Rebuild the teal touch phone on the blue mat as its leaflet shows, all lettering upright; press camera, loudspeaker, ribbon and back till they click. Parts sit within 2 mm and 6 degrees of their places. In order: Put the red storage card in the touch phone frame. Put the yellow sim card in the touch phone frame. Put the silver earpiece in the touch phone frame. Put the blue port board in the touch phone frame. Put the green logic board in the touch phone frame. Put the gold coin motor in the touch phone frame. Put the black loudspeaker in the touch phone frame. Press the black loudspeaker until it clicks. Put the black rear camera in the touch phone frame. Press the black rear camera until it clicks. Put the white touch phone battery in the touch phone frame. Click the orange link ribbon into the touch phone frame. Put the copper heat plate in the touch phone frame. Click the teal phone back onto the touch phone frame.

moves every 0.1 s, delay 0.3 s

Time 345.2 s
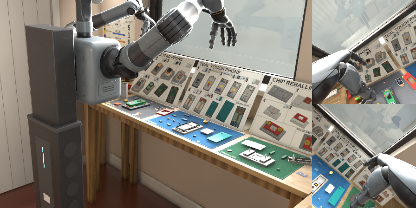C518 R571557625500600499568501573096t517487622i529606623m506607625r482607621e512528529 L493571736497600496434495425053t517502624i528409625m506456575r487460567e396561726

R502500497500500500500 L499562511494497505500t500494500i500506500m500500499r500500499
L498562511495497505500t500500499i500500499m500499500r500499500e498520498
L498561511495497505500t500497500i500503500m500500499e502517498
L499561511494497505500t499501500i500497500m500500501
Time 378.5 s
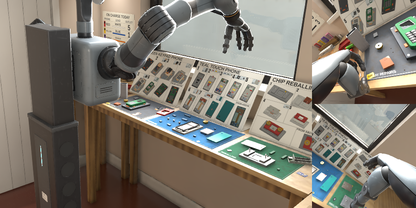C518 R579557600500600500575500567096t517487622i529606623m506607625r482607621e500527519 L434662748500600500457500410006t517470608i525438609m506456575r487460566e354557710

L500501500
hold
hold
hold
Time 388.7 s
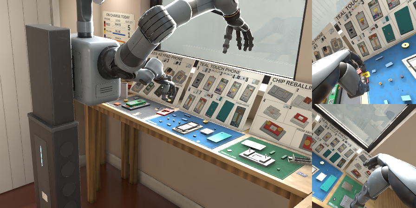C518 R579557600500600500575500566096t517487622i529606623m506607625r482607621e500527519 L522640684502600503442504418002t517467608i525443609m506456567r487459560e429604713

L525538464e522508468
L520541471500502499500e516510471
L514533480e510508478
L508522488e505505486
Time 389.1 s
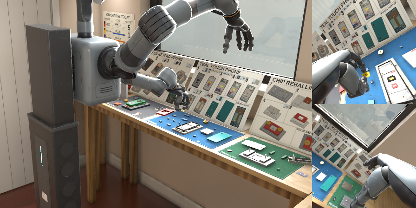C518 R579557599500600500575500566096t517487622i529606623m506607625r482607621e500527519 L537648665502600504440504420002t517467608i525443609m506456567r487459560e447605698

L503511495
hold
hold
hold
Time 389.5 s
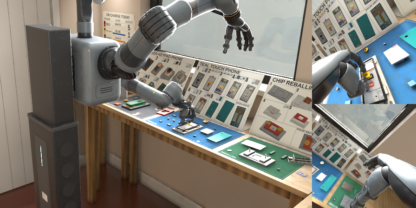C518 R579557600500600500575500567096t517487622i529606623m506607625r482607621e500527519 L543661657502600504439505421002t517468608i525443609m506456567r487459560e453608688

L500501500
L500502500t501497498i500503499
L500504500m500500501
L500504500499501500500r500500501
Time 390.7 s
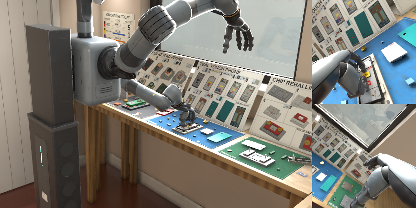C518 R579557600500600500575500567096t517487622i529606623m506607625r482607621e500527519 L543663657503600503438504422002t517467607i525442610m506456569r487459561e452609688

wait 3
L500500500500501500500
hold
hold
Lt500499500i500501500
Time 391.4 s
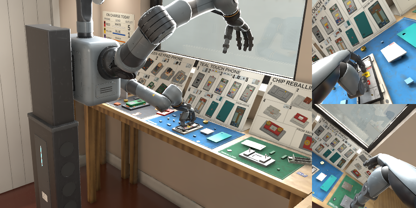C518 R579557600500600500575500567096t517487622i529606623m506607625r482607621e500527519 L543663656503600503438504422002t517468607i525442609m506456569r487459561e452609687

Lt500499500i500500501
Lt500501500i500499500
Lt500502500i500498500
hold
Lt500501500i500498500
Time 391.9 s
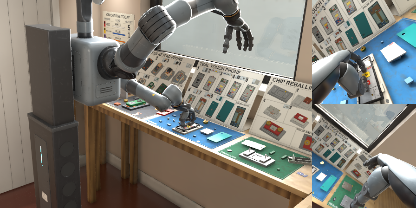C518 R579557600500600500575500567096t517487622i529606623m506607625r482607621e500527519 L543663656503600503437504422002t517468608i525442610m506456569r487459561e452609688

Lt500499500i500498500
Lt500499500
hold
hold
L500499501
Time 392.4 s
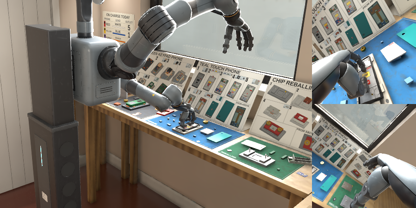C518 R579557600500600500575500567096t517487622i529606623m506607625r482607621e500527519 L543663656503600503437504422004t517469608i525440609m506456569r487459561e452609688

L499497501
L498494501i500498500m500500501
L497491501499500500500i500499500m500500503r500501503
L495489501498500501500m500500504r500501504
L494489501498500502500m500500504
L494491502499500502500r500500502
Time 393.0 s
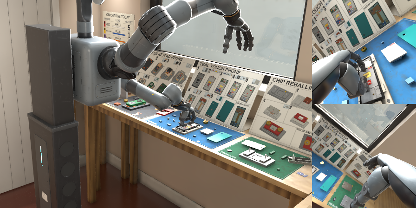C518 R579557600500600500575500567096t517487622i529606623m506607625r482607621e500527519 L543662656503600503437504422004t517468608i525439609m506456569r487459561e452609688

L496494501499500501500r500500502
L497497501499500501500m500500501
hold
hold
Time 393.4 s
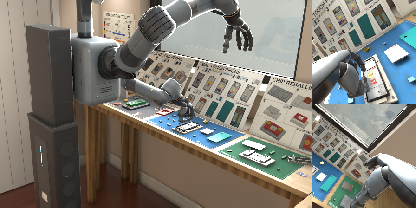C518 R579557600500600500575500567096t517487622i529606623m506607625r482607621e500527519 L541658657501600501437501422005t517468608i525439609m506456574r487460565e451608690

hold
L499500503500506500500t500501500i500499500
L498499507500513500500
L496499513500522500500e485491528
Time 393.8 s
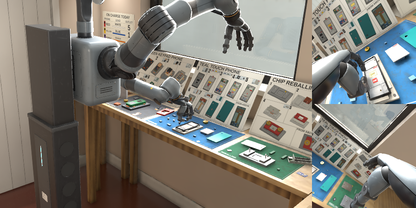C518 R579557600500600500575500567096t517487622i529606623m506607625r482607621e500527519 L540657657500600500437500422005t517468608i525439609m506456575r487460567e450608691

L494499516500529500500e479487535
L493499518500532500500e476485535
L493500518500532500500e475484532
L494500518500532500500
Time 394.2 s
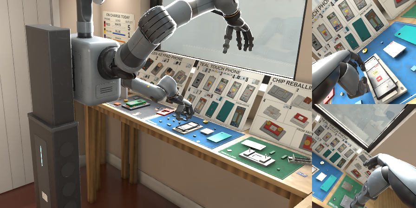C518 R579557599500600500575500567096t517487622i529606623m506607625r482607621e500527519 L539657661500600500420500440006t517469608i525438609m506456575r487460567e446607698

L494500518500532500500
L493500518500532500500
L493500517499532501500
L493500517499533501500
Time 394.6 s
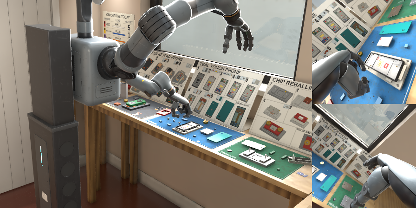C518 R579557600500600500575500567096t517487622i529606623m506607625r482607621e500527519 L536657668500600501401500483006t517469608i525438609m506456575r487460567e436600711

L493500518500532500500
L493500518500530500500
L494499515500528500500
L496499511499521500500
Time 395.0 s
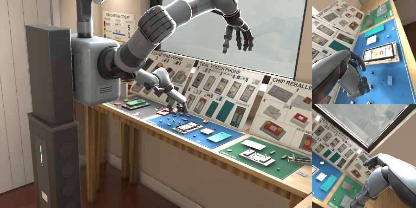C518 R579557600500600500575500567096t517487622i529606623m506607625r482607621e500527519 L532657676500600500405500531006t517469608i525438609m506456575r487460567e430589719

L497500507499514501500
L499499503500507501500
hold
hold
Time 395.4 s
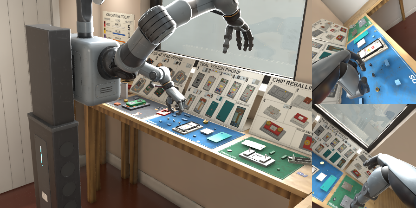C518 R579557600500600500575500567096t517487622i529606623m506607625r482607621e500527519 L530657681501600500422501563006t517469608i525438609m506456575r487460567e431580721

hold
L500505497500499500500e503499499
L501510494500498500500
L501515492500498500500
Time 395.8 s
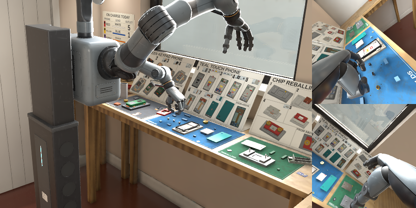C518 R579557600500600500575500567096t517487622i529606623m506607625r482607621e500527519 L530657682500600500425500566006t517469608i525438609m506456575r487460567e432580721

L502518492500498500500
L501516495500498500500
L500510497
hold
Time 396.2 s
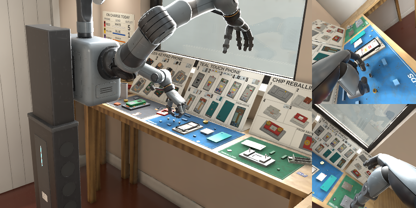C518 R579557600500600500575500567096t517487622i529606623m506607625r482607621e500527519 L530661679500600500423500564006t517469608i525438609m506456575r487460567e433581720

hold
Lt501501501
Lt501502502
Li500500499
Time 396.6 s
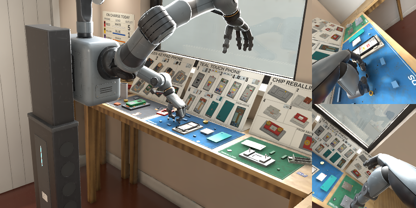C518 R579557600500600500575500567096t517487622i529606623m506607625r482607621e500527519 L531664678500600500422500563005t517469606i525438609m506456575r487460567e434583719

L499503500
L498503500
L496503501500502500500t500502502
L495502501500503500500
Lt500502503i500500501
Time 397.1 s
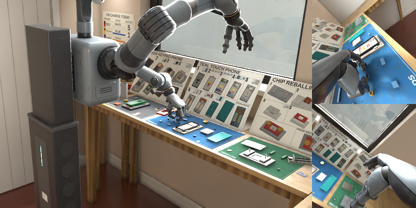C518 R579557600500600500575500567096t517487622i529606623m506607625r482607621e500527519 L531664678500600500422500563005t517469607i525438608m506456575r487460567e434583719

L500500500500500500500t500500501
L501500500t500499499
hold
hold
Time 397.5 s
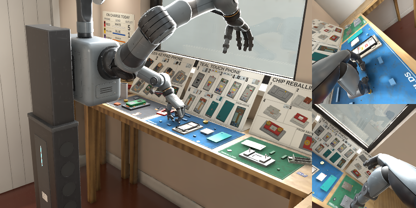C518 R579557600500600500575500567096t517487622i529606623m506607625r482607621e500527519 L529665678500600500424500565007t517471609i525438609m506456575r487460567e434583719

hold
hold
hold
hold
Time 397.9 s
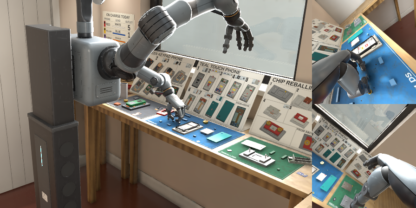C518 R579557600500600500575500567096t517487622i529606623m506607625r482607621e500527519 L530665678500600500423500564006t517470608i525438609m506456575r487460567e434583719

hold
Lt500496500i500505500
hold
Lt500501500i500506500
Li500506499
Li500506499
Lt500499499i500501499
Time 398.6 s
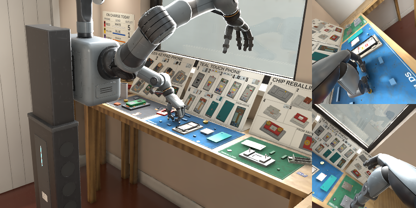C518 R579557600500600500575500567096t517487622i529606623m506607625r482607621e500527519 L530665679500600500423500564003t517468608i525442609m506456575r487460567e434583719

Lt500495499i500502499m500500499r500500499
Lt500496500i500502501m500500501r500499500
Lt500498499i500501500m500500501r500500499
Lt500497499i500501499m500500498r500500498
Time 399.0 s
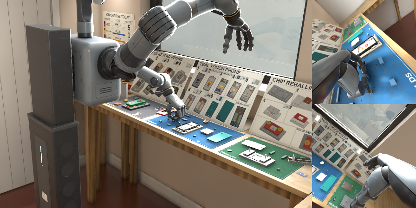C518 R579557600500600500575500567096t517487622i529606623m506607625r482607621e500527519 L530665678500600500423500564001t517469607i524447608m506456575r487460567e434583719

Lr500500497
Lt501495499i500502499m500500497r500500497
Lm500500497r500500497
Lm500500497r500500497
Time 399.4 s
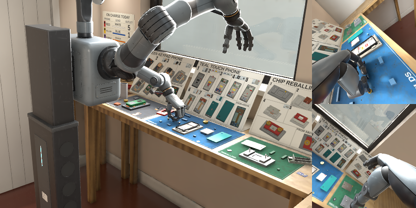C518 R579557600500600500575500567096t517487622i529606623m506607625r482607621e500527519 L530665679500600500423500564000t517468608i524449608m506456574r487460565e434583719

Lm500500497
Lm500500497r500499498
hold
Lm500500498
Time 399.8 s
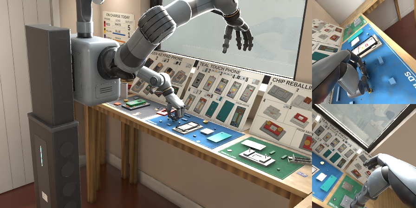C518 R579557600500600500575500567096t517487622i529606623m506607625r482607621e501527519 L529665679500600500423500564000t517467608i524451607m506456570r487459561e433583719

hold
L500500500
hold
Lt500496498i500501500
hold
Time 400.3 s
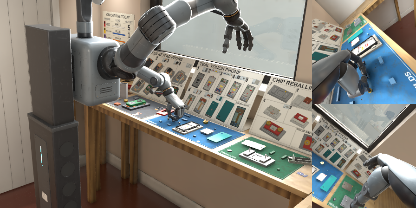C518 R579557600500600500575500567096t517487622i529606623m506607625r482607621e501527519 L529665679500600500423500564000t517466608i524451607m506456567r487458560e433583719

Lt500497499
Lt500499499i500495501m500500503r500501502
Lt500502500i501489502m500500506r500501505
Lt500504500i501488502m500500507r500500506
Lm500500505r500500505
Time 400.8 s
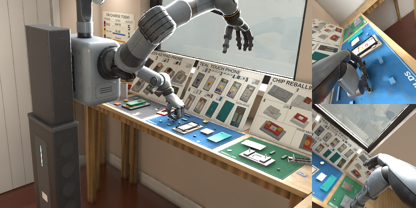C518 R579557600500600500575500567096t517487622i529606623m506607625r482607621e500527519 L529665679500600500423500564000t517465607i524451607m506456567r487458560e433583719

L500500500i500496500
hold
hold
R500500501
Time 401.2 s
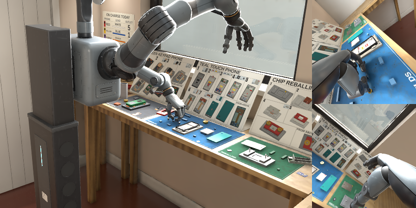C518 R579557599500600500575500566096t517487622i529606623m506607625r482607621e500527519 L530665679500600500424500564004t517469607i525439609m506456574r487459566e433583719

hold
R500500500
R500500499 L500499499
L501497499
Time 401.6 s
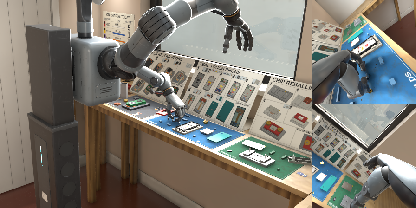C518 R579557600500600500575500566096t517487622i529606623m506607625r482607621e501527519 L530665679500600500424500564006t517469607i525438609m506456575r487459567e433583719

L501495499
L500493499
L499492500
L499494501500497500500
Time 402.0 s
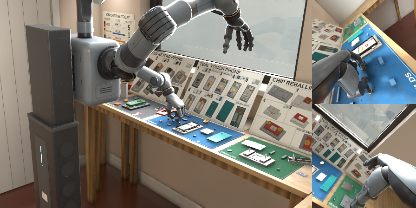C518 R579557600500600500575500567096t517487622i529606623m506607625r482607621e501527519 L530664678500600500423500564006t517469607i525438609m506456575r487459567e434583719

L499497501500491500500
L498499500500484500500
L497500500500476500500
L496501500499470500500
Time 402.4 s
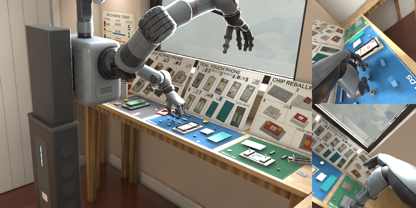C518 R579557600500600500575500567096t517487622i529606623m506607625r482607621e501527519 L530661679501600500422500563006t517469607i525438609m506456575r487459567e433582720

L496501500499466500500
L497500501500464499500
L497500501500464499500
L497500501500465499500
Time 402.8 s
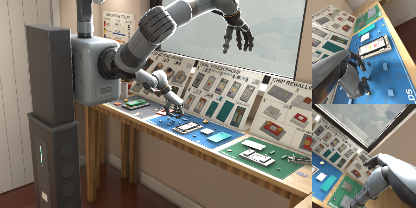C518 R579557600500600500575500567096t517487622i529606623m506607625r482607621e501527519 L529661679500600500406500534006t517469607i525438609m506456575r487459567e428586721

L497501501500465500500e504522487
L496501500500465500500
L496501501500465500500
L496501501500465500500e515517481
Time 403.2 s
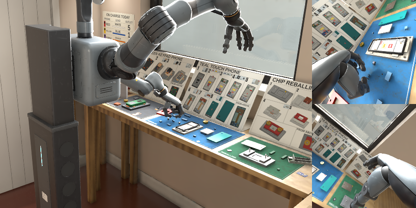C518 R579557600500600500575500567096t517487622i529606623m506607625r482607621e501527519 L527661679500600500402500482006t517469607i525438609m506456575r487459567e424600717

L497501501500467501500e518513481
L497500500501471501500
L497501500501478501500
L498501500500486501500
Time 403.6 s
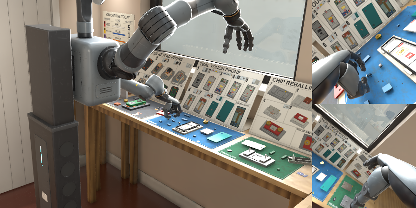C518 R579557600500600500575500567096t517487622i529606623m506607625r482607621e501527519 L525661680501600499424500435006t517469607i525438609m506456575r487459567e428608710

hold
hold
hold
hold
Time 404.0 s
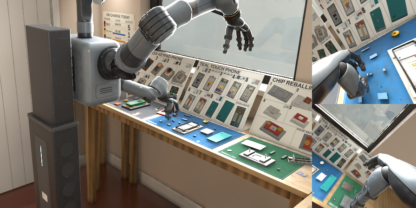C518 R579557599500600500575500567096t517487622i529606623m506607625r482607621e501527519 L525662680500600500450500414006t517469607i525438609m506456575r487459567e433612704

L501502500500499500500
L503504502501497500500
L503505502
L502504501500499500500
hold
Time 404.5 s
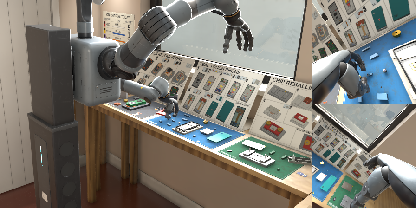C518 R579557600500600500575500567096t517487622i529606623m506607625r482607621e501527519 L525662680500600500451500413006t517469607i525438609m506456575r487459567e434612704

hold
hold
L500501500
L500503500
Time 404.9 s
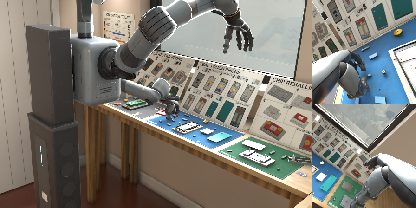C518 R579557600500600500575500567096t517487622i529606623m506607625r482607621e501527519 L526664680500600500453500412006t517469607i525438609m506456575r487459567e435613703

L500504500
L499505500
L499504500
L500503500
hold
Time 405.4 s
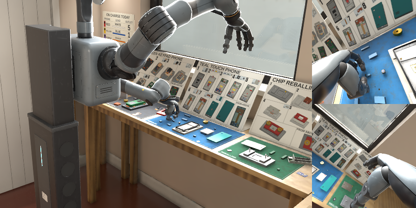C518 R579557600500600500575500567096t517487622i529606623m506607625r482607621e501527519 L526665680500600500453500412006t517469607i525438609m506456575r487459567e435613702

L500501500
L500501500
L500502500
L500502500
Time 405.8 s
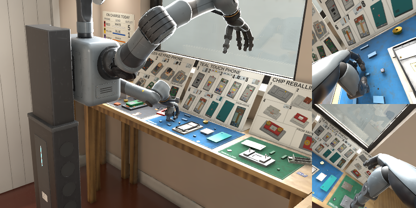C518 R579557600500600500575500567096t517487622i529606623m506607625r482607621e501527519 L525666680500600500453500412006t517469607i525438609m506456575r487459567e434613702

hold
L499502500
hold
L500502501
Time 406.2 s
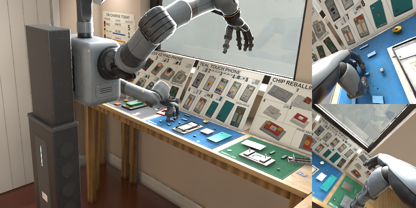C518 R579557600500600500575500567096t517487622i529606623m506607625r482607621e501527519 L526667680500600500453500412006t517469607i525438609m506456575r487459567e434614702

L500500500
hold
hold
hold
hold
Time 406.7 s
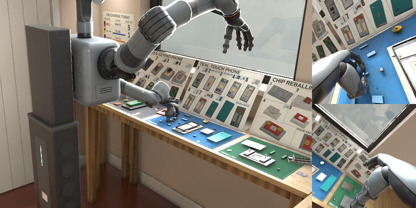C518 R579557600500600500575500567096t517487622i529606623m506607625r482607621e501527519 L525667680500600500453500412006t517469607i525438609m506456575r487459567e434614702

hold
L500500501t500494500i499505500
hold
L500500501i499505500
Lt500497500i499505500
Li499505500
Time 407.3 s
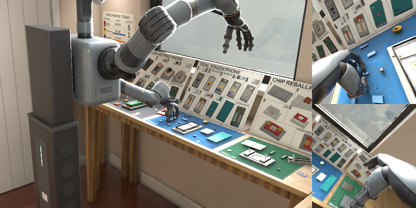C518 R579557600500600500575500567096t517487622i529606623m506607625r482607621e501527519 L525667680500600500453500412002t517467607i525440609m506456575r487459567e434614702

Lt500502500i500501500
Lt501500499i500501499m500500499r500500499
L500501500m500500497r500500497
Lt501497499i500502499
